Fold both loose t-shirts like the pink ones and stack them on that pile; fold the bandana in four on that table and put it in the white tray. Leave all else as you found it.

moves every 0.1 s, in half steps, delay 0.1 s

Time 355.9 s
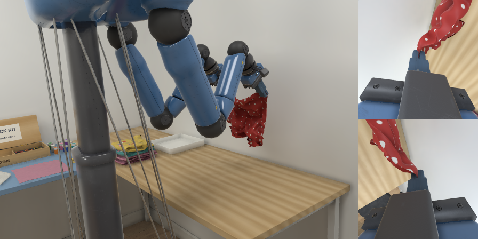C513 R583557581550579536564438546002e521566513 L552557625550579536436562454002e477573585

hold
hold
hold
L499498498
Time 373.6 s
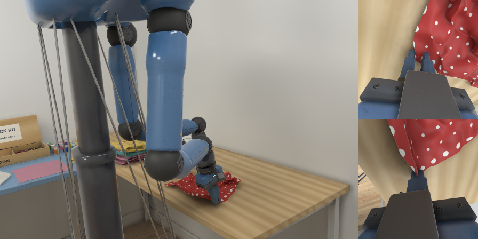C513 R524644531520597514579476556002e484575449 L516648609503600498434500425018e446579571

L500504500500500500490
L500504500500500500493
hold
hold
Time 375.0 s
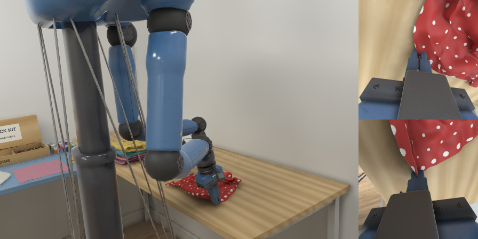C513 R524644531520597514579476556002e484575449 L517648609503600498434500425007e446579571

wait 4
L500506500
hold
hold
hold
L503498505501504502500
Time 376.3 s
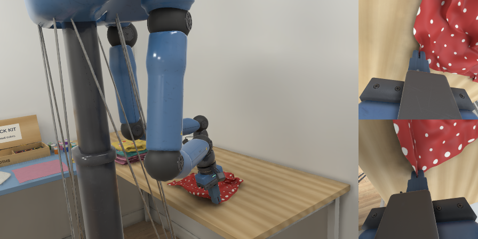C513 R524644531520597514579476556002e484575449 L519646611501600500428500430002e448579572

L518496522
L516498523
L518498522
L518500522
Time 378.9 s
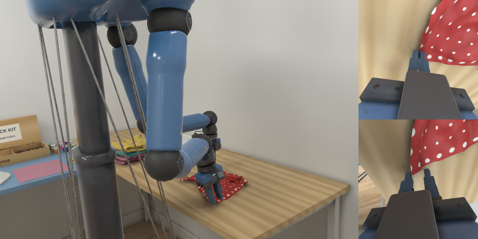C513 R524643530520597514579476556032e484575448 L529645627500600500427500432002e463577582

R500446500500500500504
R506452506499502503500
R512468512499506505500
R522478526499510505500
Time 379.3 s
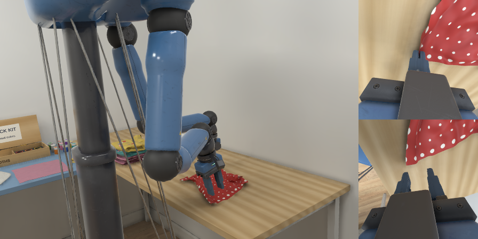C513 R524633531519597513580477555038e484575448 L529645627500600500427500432002e463577582

R531484537500512507505
R539488547498512508500
R545490552498512508500
R548494553500512507500
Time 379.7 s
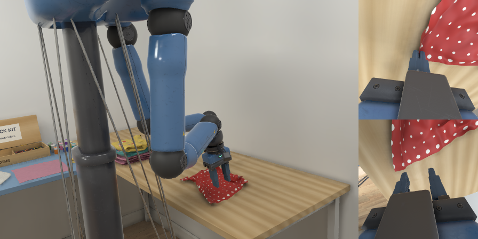C513 R532630539514598511586482548043e487578460 L529645627500600500427500432002e463577582

R545496552499512505503
R540496548499510505500
R540498544499510505500
R539502542500510504500
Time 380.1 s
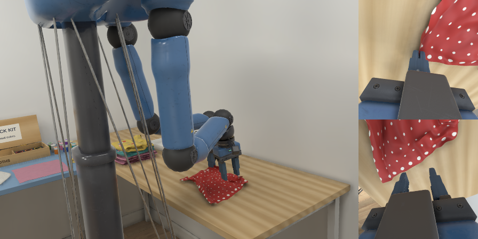C513 R542629551510599509590487541046e495579475 L529645627500600500427500432002e463577582

R538502545500510504503
R538502545500512504500
R537504543499512503500
R535506540499510503500
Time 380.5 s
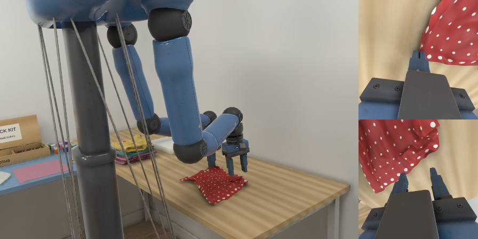C513 R550630560507599508594491533049e502578487 L529645627500600500427500432002e463577582

R530506536499508503500
R522504526501506502500
R516504519501504502500
R508502509
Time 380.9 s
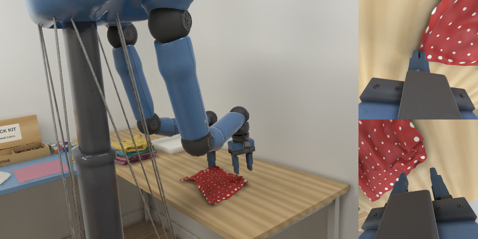C513 R556631567505600507596493528049e508576496 L529645627500600500427500432002e463577582

R502500503
hold
hold
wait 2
R505494492501500502500 L502484499502502499500
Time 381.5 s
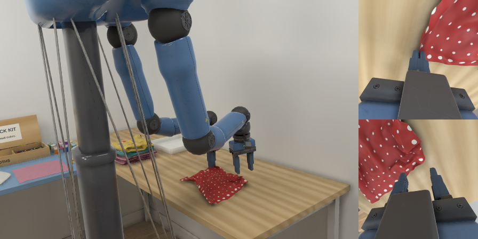C513 R557631568505600507596493527049e510575498 L529645627500600500427500432002e463577582

R511486484505500504500 L502466499502502496500
R518478475509500507500 L503450498504500495500
R524474470509500507500 L504438495504500495500
R524472470509500507500 L504430495504500495500
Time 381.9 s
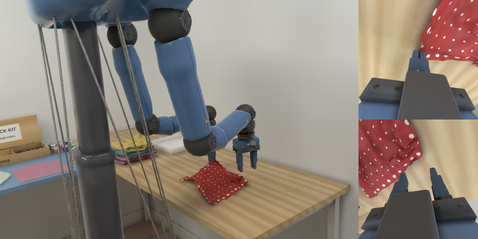C513 R560628565502599511596495527049e510576496 L530637626503600503426504433002e462578581

R523474472510500508500 L505430497504500495500
R522476475510500508500 L507432496504500495500
R521476481510500508500 L510432497506500494500
R519476482513500506500 L511432496506500490500
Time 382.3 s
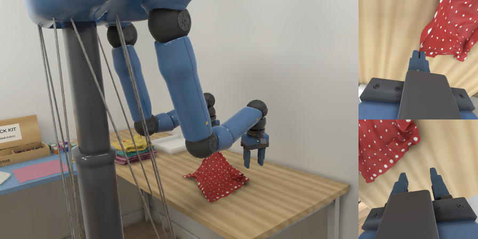C513 R565622559496598519596499527049e511576492 L531621625507600506426510433002e460578580

R521476485519502505500 L513432495505502485500
R520478486520502507500 L513432495504502484500
R519478489522502506500 L516432495504502484500
R519480489521502504500 L520432495504502484500
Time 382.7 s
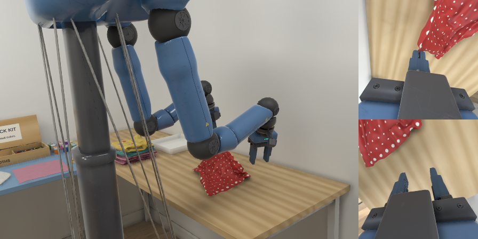C513 R570617555491594532597500526049e512576489 L534606624518598510428520434002e460578580

R520480491519502505500 L520432495504502484500
R518480494520502507500 L521432497504502484500
R517482497522502506500 L523432496506502483500
R512484497521502504500 L520432495506502483500
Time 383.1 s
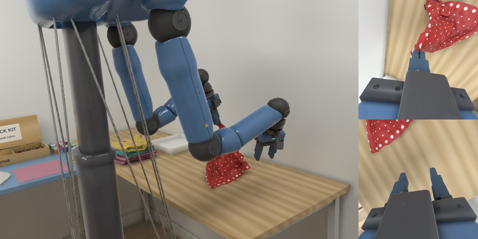C513 R574613554488587547597500524049e513577486 L539591623531594513430532436002e462578581

R511486498521504504500 L519432496506504483500
R510486501521504504500 L520430495506504483500
R510488501519502505497 L520430495506504483500
R509488499519502505500 L521432497509504483500
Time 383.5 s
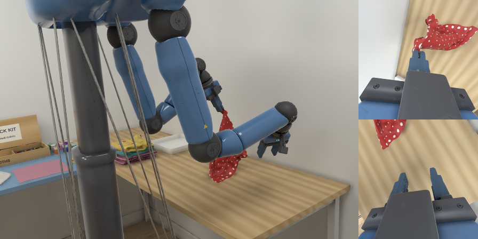C513 R576609554486578561598500522049e513577484 L543575622543589517433544440002e466577583

R508490502522504506500 L522430498509502483500
R506490503521504504500 L521430497508502482500
R505490501521502504500 L520432498508504482500
R504492502518502503500 L517438497507504484500
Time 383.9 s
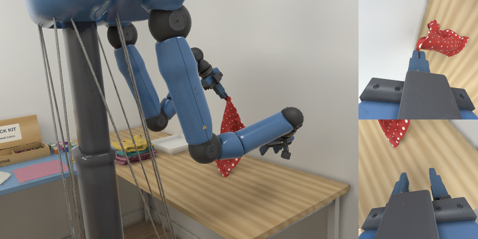C513 R578607554485567573598500520046e513577482 L548560622555581521439556444002e471575585

R504494502515502503500 L517446497506504487500
R502496503511502503500 L512460497504502491500
R503498501508502502500 L508472498503502494500
L504484500
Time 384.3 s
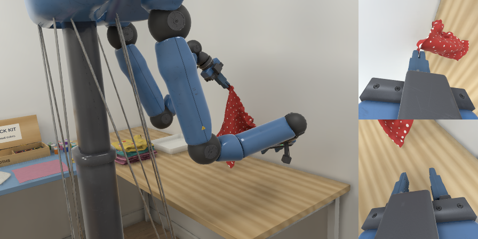C513 R579606555485559580598500519046e513577481 L551549621562575523443563448002e476573587

R500498500 L502496499501500497500
L500500500
hold
hold
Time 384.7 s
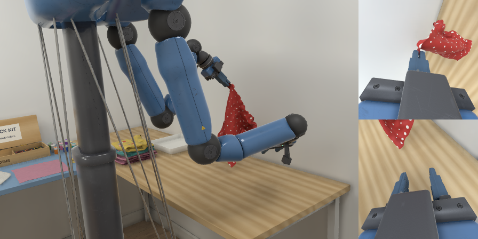C513 R579606555485558580598500518046e513577481 L552548621564574523444565449002e477573588

hold
hold
hold
hold
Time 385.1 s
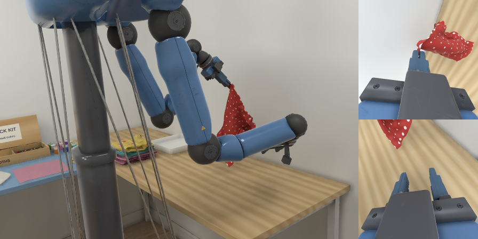C513 R579606555485558580598500518046e513577481 L552548621564574523444565449002e477573588

hold
hold
hold
hold
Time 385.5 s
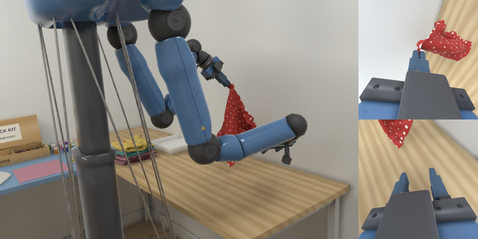C513 R579606555485558580598500518046e513577481 L552548621564574523444565449002e477573588

hold
hold
R499498503 L500500500504504502500
R499498505503498501500 L501500502506508503500
R496496509503496501500 L502500503512514505500
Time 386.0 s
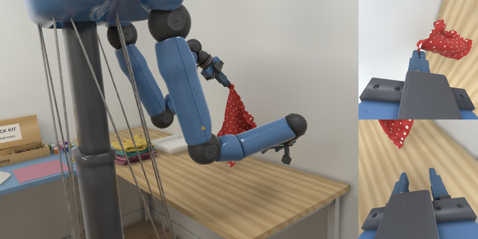C513 R579606555485557580598500519046e513577481 L552548621563574523442565451002e477573588

R496496509503496501500 L504500502515518505500
R496496509503496501500 L504500502516518504500
R496496509503496501497 L504500502517518506500
R495496512503496501500 L504500502517520506500
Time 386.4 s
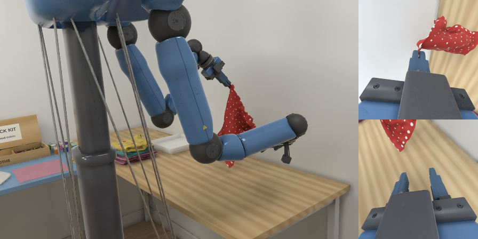C513 R578605557482556581598500522046e514577482 L553548622563574523434567467002e477573588

R495496512504494502500 L504500502517520506500
R497494511 L504502502516518507500
R497494511503496501500 L504500502515518505500
R494496510503496501500 L504500502516520504500
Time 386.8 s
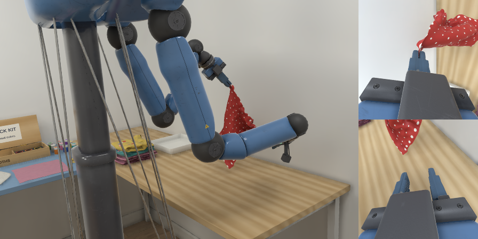C513 R578604560479554582597501525043e516576483 L554549622563574523427567485002e478572588

R494496510503496501500 L504500502517520506500
R496494509504496500500 L502500503517518506500
R497494511504496500500 L504500502517518506500
R497496511503496501500 L504500502516520507500
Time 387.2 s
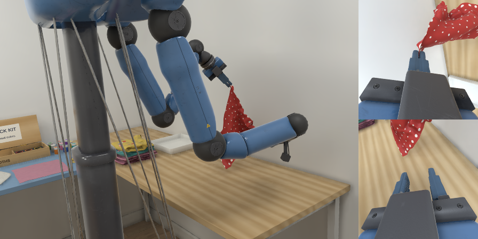C513 R577603562476551582596500528043e517576484 L554549623563574524424564505002e478572588

R497496511503494501500 L504500502516520507500
R497496511503494501500 L504500502516518504500
R497496511503496501500 L504500502516518504500
R494496510503496501500 L504500502517520506500
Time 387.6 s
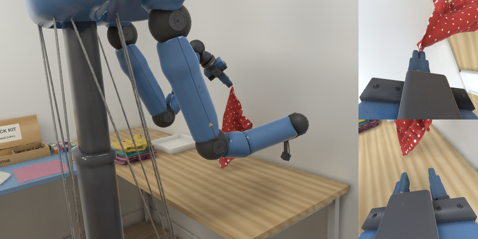C513 R576602565472549582595500532043e519575485 L555549624563574524423559524002e479572589

R496494509503496501500 L504500502516520507500
R496494509503496501500 L504500502515518505500
R497496511504496502497 L504500502516518504500
R497496511504496502500 L502500503517518506500
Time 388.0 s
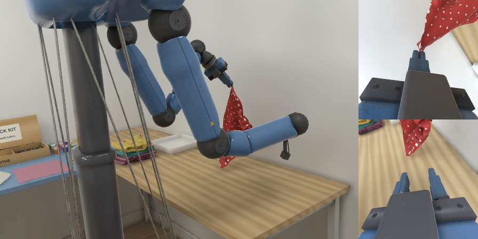C513 R575601567469547583594500535043e520575486 L556549624564574523425551542002e479572589

R496494509503496501500 L502500503517520506500
R494494510503496501500 L504500502516520507500
R494496510503496501500 L503500501516518507500
R496496509503496501500 L503500501515516505500
